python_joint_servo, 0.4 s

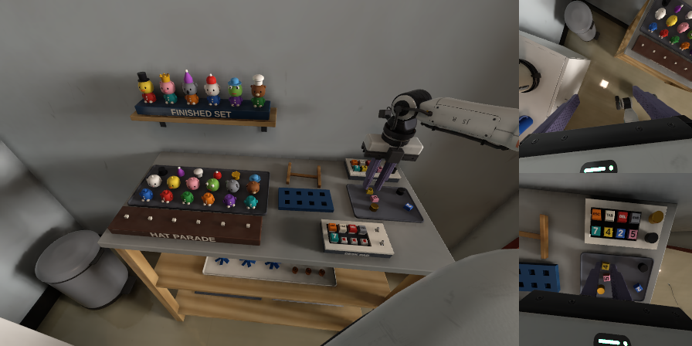R joints 66 84 -77 83 -91 80 -144, 396 -573 36, 0 0 -100, -60 -80 0, 23. L joints 128 42 -114 76 -64 100 -150, 508 302 311, 0 0 -100, 0 -100 0, 128. Torso joints 322. Base. Head -29 42. Camera 143 -40 518, 65 -36 -67, -48 -88 0
right.servo_j([1.158, 1.459, -1.337, 1.444, -1.595, 1.389, -2.511])
right.gripper.move(0.023)
left.servo_j([2.237, 0.735, -1.984, 1.329, -1.119, 1.743, -2.610])
left.gripper.move(0.128)
torso.move(0.322)
base.move(0.000, 0.000, 0.000)
head.move(-0.500, 0.736)

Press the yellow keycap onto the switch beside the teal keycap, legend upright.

right.servo_j([1.135, 1.454, -1.347, 1.439, -1.594, 1.355, -2.501])
